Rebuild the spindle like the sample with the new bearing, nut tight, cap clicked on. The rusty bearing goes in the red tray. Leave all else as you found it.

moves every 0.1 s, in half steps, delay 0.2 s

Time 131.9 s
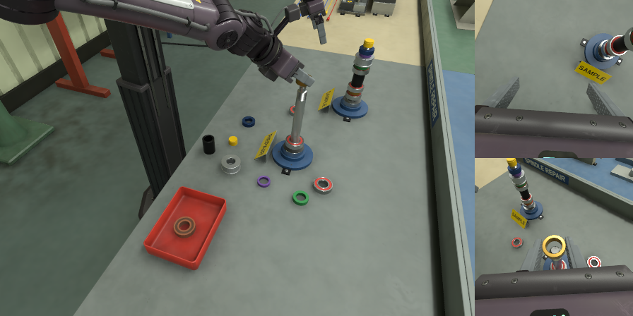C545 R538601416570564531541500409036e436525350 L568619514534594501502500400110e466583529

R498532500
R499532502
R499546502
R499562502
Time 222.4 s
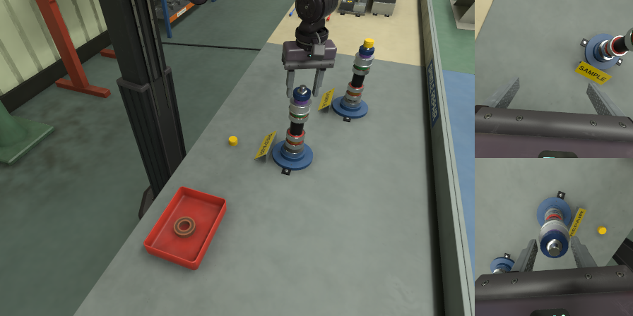C545 R537613415500600500401500484054e487503378 L568619515534594501502500400110e466583529

R498498499500394500500e505486511
R496500499500392500500e503498505
R498498500500392500500e499506496
R498498499500394498500
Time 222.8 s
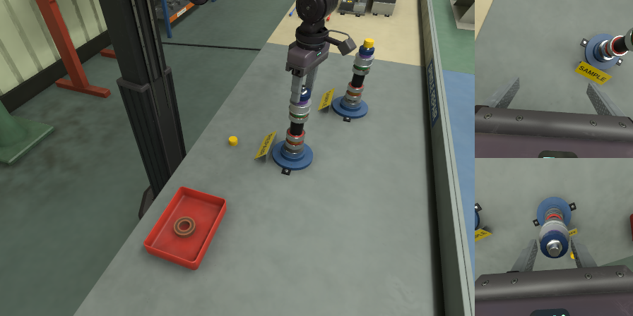C545 R537613415500600500444500417054e489498381 L568619515534594501502500400110e466583530

R498500499500394500500e500500500
R498498500500392500500e499508496
R496500501500392500500
R496498501500394500500e503498505
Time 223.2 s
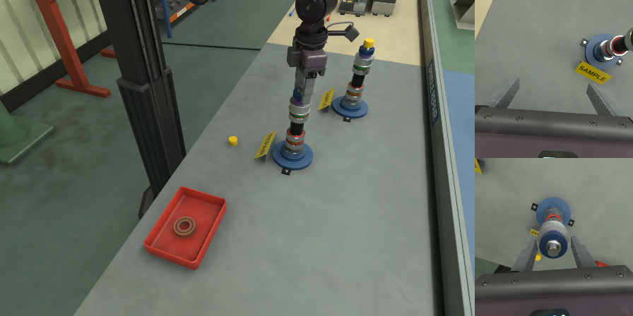C545 R537613415500600500522500403054e489498381 L568619514534594501502500400110e466583530

R498498500500394500500e499508496
R498500499500394500500e500506498
R498498499500392500500e500500500
R496498499500392500460e503498505
